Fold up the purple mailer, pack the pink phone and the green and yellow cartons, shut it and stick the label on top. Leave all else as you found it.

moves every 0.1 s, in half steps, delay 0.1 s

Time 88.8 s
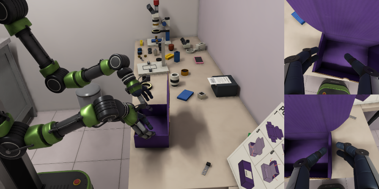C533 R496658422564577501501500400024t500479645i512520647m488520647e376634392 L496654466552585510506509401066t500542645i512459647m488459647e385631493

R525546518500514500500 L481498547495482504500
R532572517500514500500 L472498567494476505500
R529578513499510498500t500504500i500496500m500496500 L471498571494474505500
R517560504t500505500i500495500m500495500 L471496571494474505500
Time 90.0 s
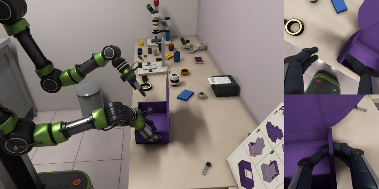C533 R502672432564577496495499400006t500488645i512511646m488511646e381633395 L484654498538590520544501410069t500543645i512458647m488458647e374634500

R504498627500492500500t500513494 L472496570495474507500
R504498611500492500500 L472498573494474508500
R502498587502492499500t500509496i500492497m500492497 L471498571494474508500
R501498554t500503499i500497499m500497499 L471498571495474507500
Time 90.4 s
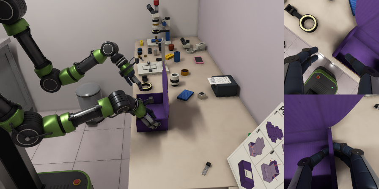C533 R503672452564577499499499400005t500489644i512510646m488510646e386631402 L479654510531593521557500418069t500543645i512458647m488458647e372635502

R496490524t500499500i500501500m500501500 L471496568494474505500
R488454505501500502500t500498500i500502500m500502500 L472496570494474505500
R477418498501500504500t500497500i500503500m500503500 L472496570494474505500
R472410492501502507500t500496500i500504500m500504500 L472496570495472507500
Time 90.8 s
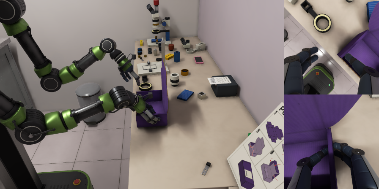C533 R502668457564577500501499400009t500486645i512512646m488512646e388630404 L474653522524595522569499428069t500543645i512458647m488458647e371635504

R473428483501502507500t500493500i500507500m500507500 L471496571495472507500
R472456463501506507500t500495500 L472496570495474507500
R470474442501512507500 L474498566495476507500
R463486411501518507500t500499501i500502500 L481498547497482505500
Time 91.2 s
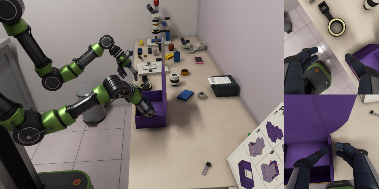C533 R498657454561579499499500400021t500480645i512518646m488519646e386630403 L469653534517596522580499440069t500543645i512458647m488458647e371635506

R456492391504522507500
R452496376504524507500
R451496372505524509500
R452496373503526510500
